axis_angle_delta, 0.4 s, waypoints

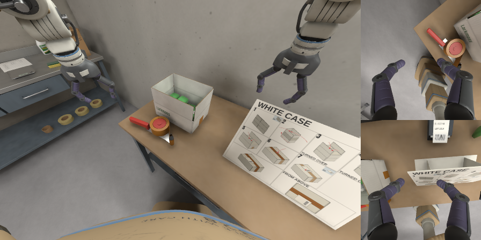R 457 -288 314, 13 -12 -99, -67 -74 0, 71, tips 0 -44 146, 0 43 147. L 442 331 280, 16 7 -98, 38 -92 0, 70, tips 0 44 146, 0 -43 146. Base. Head 4 48. Camera 97 4 562, 66 5 -75, 7 -100 0

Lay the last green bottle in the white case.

right position: -0.1 0.0 0.0; rotation: -0.36 -0.93 0.04 0.1; gripper: 7.1; thumb: 0.0 0.0 0.0; index: 0.0 0.0 0.0
left position: -0.1 -0.1 0.0; rotation: -0.93 -0.38 -0.04 0.1; gripper: 7.0; thumb: 0.0 0.1 0.0; index: 0.0 0.0 0.0
base: -3.7 -4.3 -2.0
